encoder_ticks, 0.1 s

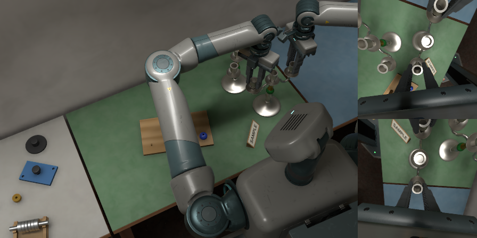R joints 118 56 -108 117 -74 88 -30, 518 -308 195, 0 0 -100, 100 -2 0, 29. L joints 104 -2 -90 89 104 -90 31, 511 -147 195, 0 0 -100, -87 -49 0, 29. Torso joints 685. Base. Camera -280 407 1388, 53 -17 -83, -38 -92 -5
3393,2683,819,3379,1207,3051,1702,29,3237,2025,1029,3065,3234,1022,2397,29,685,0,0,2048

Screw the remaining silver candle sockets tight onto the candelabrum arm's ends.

3416,2678,785,3378,1214,3033,2107,0,3211,2024,1057,3066,3207,994,1995,19,685,0,0,2048
